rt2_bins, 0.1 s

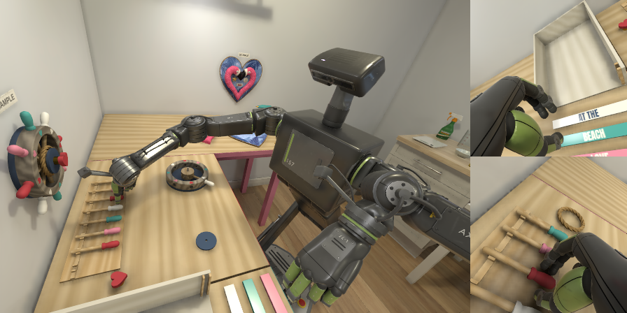R 615 -358 22, 17 -5 -98, -26 -97 0, 28, tips 15 25 125, 24 68 126, 6 68 125, -10 40 67, -22 39 60. L 403 249 231, 0 0 -100, -100 0 0, 28, tips 15 -25 124, 23 -69 125, 6 -68 125, -10 -40 66, -21 -39 60. Base. Camera 670 312 609, -56 -65 -52, -81 57 15

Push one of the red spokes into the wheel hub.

0 128 128 128 128 128 128 206 128 130 128 128 126 128 128 126 128 128 128 128 128 128 128 128 128 128 128 128 128 180 128 128 128 128 128 128 128 128 128 128 128 128 128 128 128 128 128 128
